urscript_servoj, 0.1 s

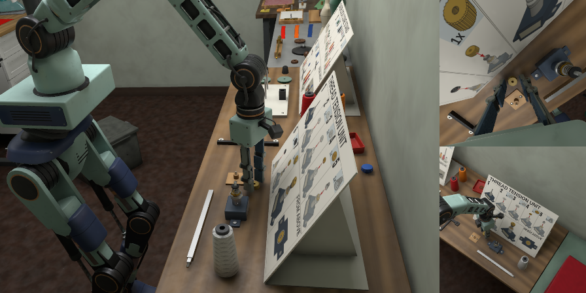R joints 13 53 4 89 -5 38 17, 569 -103 30, 0 0 -100, -41 -91 0, 36. Torso joints 401. Base. Camera 723 -957 654, -23 83 -52, 97 21 -8
servoj([0.2320, 0.9245, 0.0639, 1.5605, -0.0876, 0.6609, 0.3007])
rq_move(189)
set_torso([0.401])
set_base([0.000, 0.000, 0.0000])

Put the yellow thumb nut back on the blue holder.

servoj([0.2310, 0.9365, 0.0625, 1.5581, -0.0880, 0.6508, 0.3011])
set_base([0.000, 0.000, -0.0001])
